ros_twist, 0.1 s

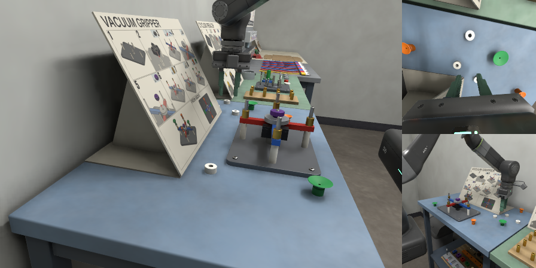R 608 -157 63, -1 5 -100, -94 -33 0, 35. Camera 426 703 257, 27 -89 -36, -95 -31 5

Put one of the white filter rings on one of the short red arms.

twist: {linear: {x: 0.089, y: -0.015, z: -0.050}, angular: {x: -0.15, y: -0.02, z: -0.71}}
gripper: {position: 0.035}
